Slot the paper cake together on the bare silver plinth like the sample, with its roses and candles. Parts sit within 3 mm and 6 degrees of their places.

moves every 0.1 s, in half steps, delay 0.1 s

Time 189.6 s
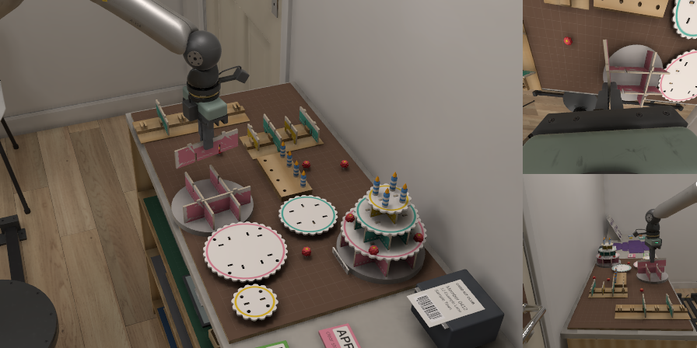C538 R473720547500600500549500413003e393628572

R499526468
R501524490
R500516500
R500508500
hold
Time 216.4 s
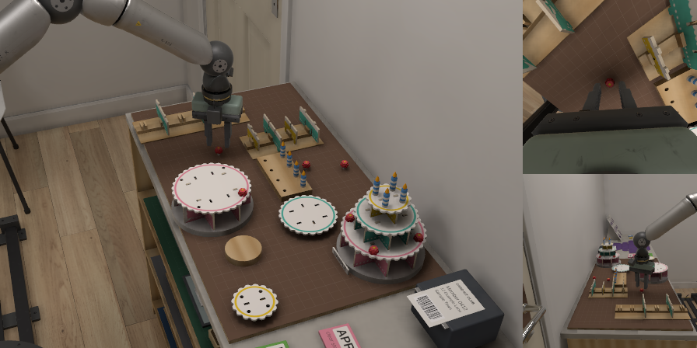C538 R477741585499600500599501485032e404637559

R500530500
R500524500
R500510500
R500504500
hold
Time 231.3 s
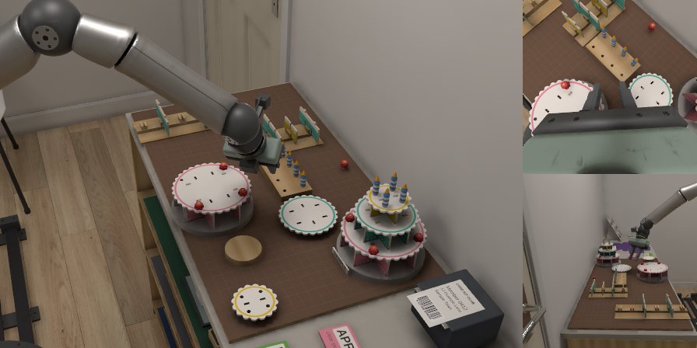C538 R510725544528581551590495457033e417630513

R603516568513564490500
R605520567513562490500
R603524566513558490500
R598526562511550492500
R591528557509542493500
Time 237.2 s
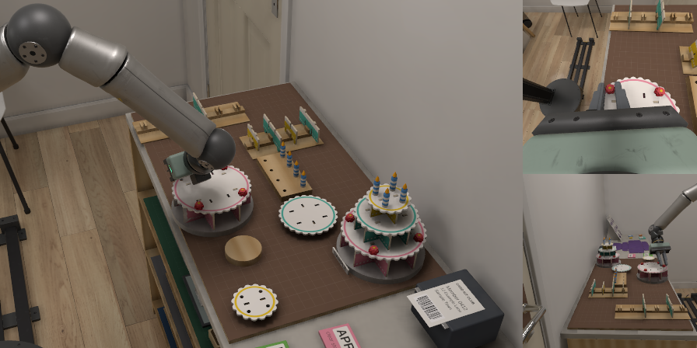C538 R459727541463569562586500552018e414626498

hold
hold
hold
R500504502496500499500
R500506502494500499500
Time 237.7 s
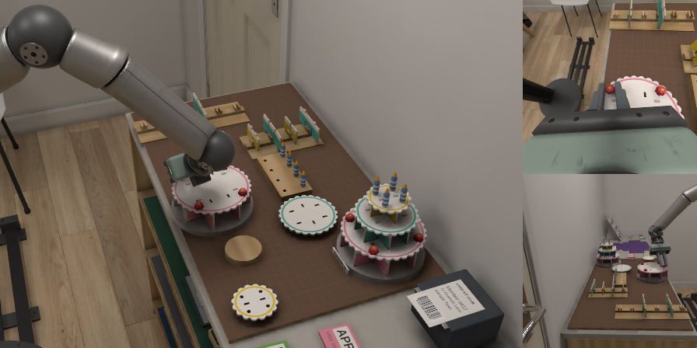C538 R459728541463569562586500552018e414626498

R500508500
R500508498
hold
R500502500
hold
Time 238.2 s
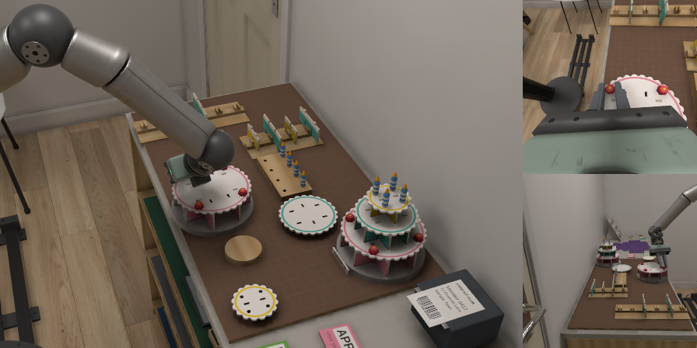C538 R459729541463571560586501552018e414626499

hold
R500506500
R500512500
R500512500
R500510500
hold
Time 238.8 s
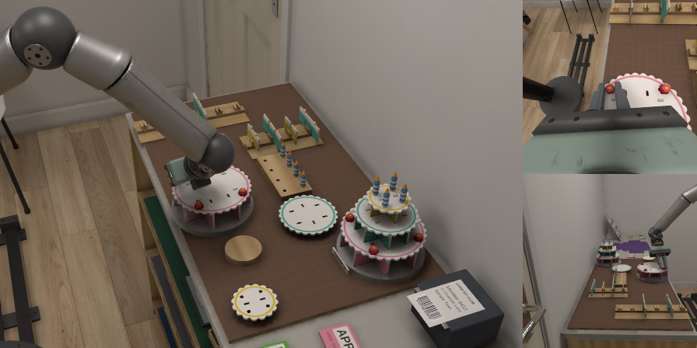C538 R459731541463571560586501552018e415628499

hold
R500502500
R500500500500500500512
hold
hold
hold
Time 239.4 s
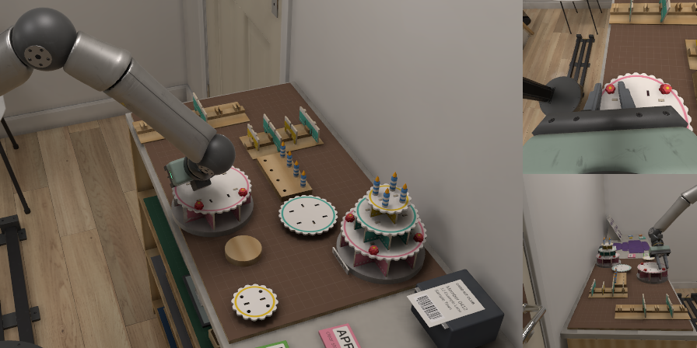C538 R459731541463571560586501552029e415628498

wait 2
R504478499
R509458507498500498500
R512460537493502497500
R513472571487502494500
R510484592482504490500
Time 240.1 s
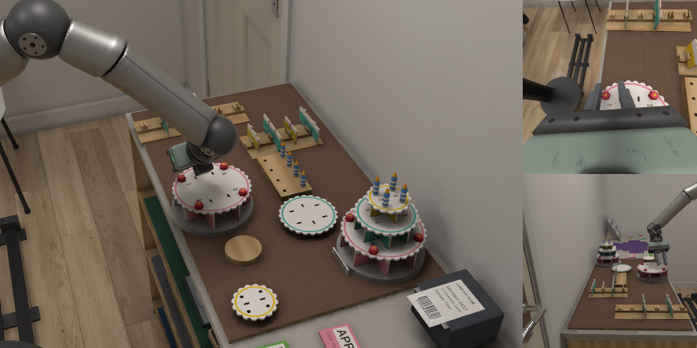C538 R461724549465575557586501551030e412623504

R506490598478506489492
R507496600474506488500
R507500602472506486500
R505502600469506484500
R503504599469508484500
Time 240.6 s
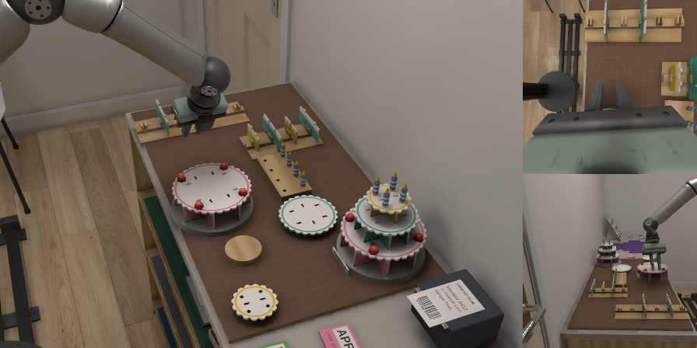C538 R463723576478590537589503545022e406619527

R503504599469508484500
R503506599469506484500
R503508601471506484500
R503510599471506484500
R502514597476506487500
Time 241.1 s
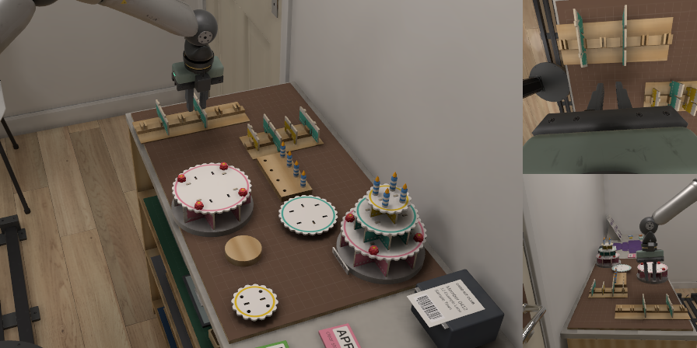C538 R464724604493599511592502539022e399626554

R500518595480506489500
R500524579487504492500
R499530559491502495500
R500532530
R501528510
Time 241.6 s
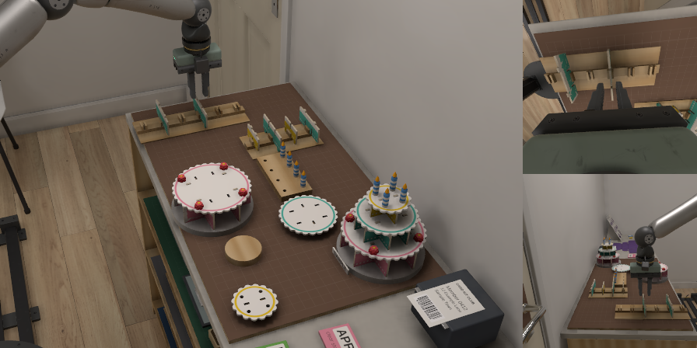C538 R463731622500600499593501536022e397641570

R500516500
hold
R500502500
hold
hold
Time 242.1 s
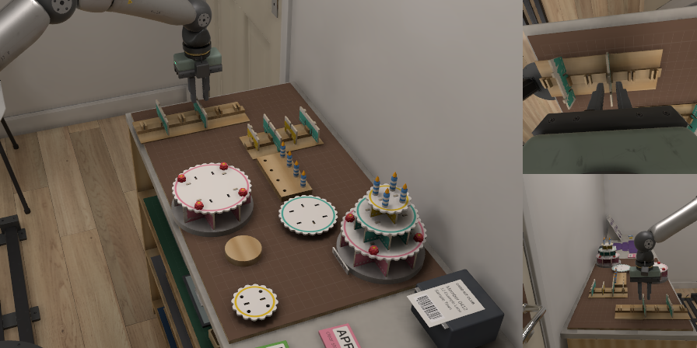C538 R464734623500600500593500536022e398642570

hold
R500522500
R500542498
R500536498
R500514500
hold
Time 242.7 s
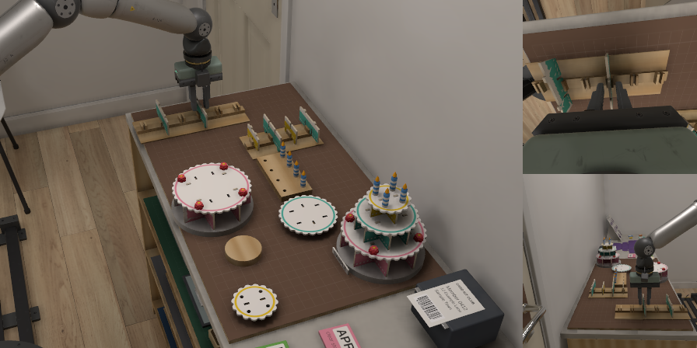C538 R463740622500600500593500536022e399645571

hold
R500500500500500500478
hold
hold
hold
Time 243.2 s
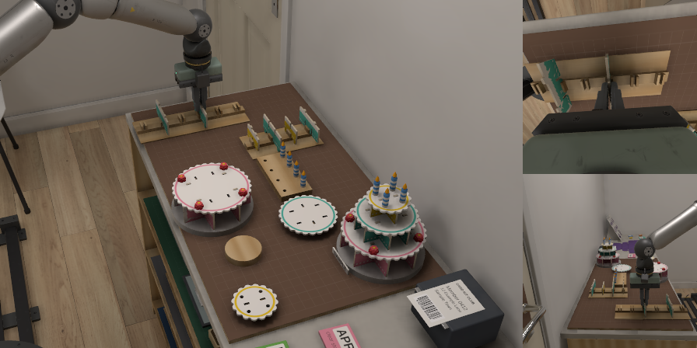C538 R463740622500600500593500536003e399645571

hold
hold
R500478500
R501456496
R505446477
R509450454
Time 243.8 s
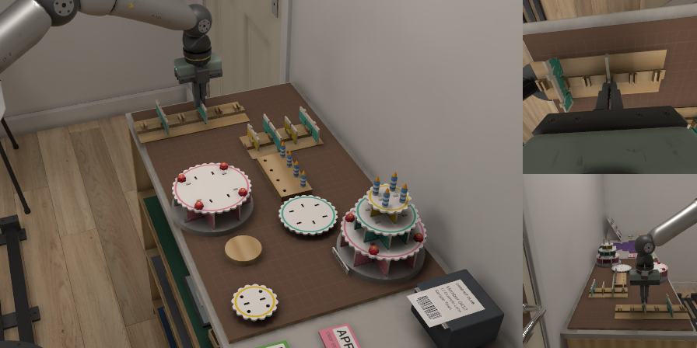C538 R464734622500600500593500536003e398640569

R514458429500498500500
R517466413
R518474406500498502500
R518478406500496502500
R518480406500496500500e508462446
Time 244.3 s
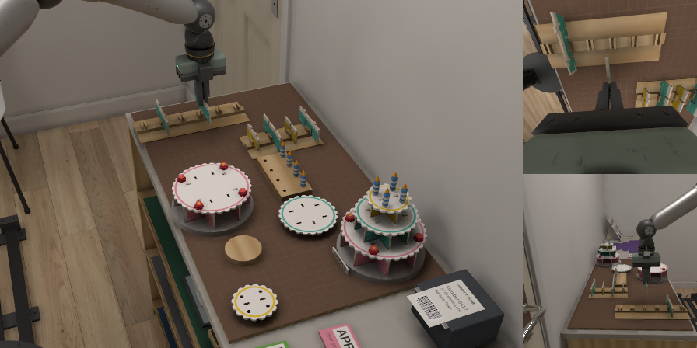C538 R468724600499600500593500538003e398626557

R518482404
R520484402498496500500
R520486404
R520488404500496500500
R520490404
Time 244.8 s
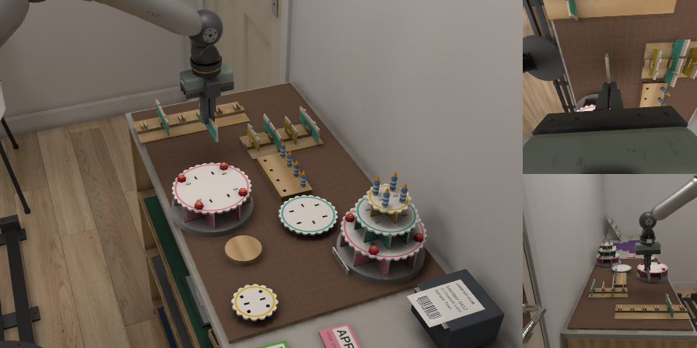C538 R473720573499600500591501541003e399618543

R520490404500498500500
R518494404498496500500
R518498404
R519502408500498500500
R515512423
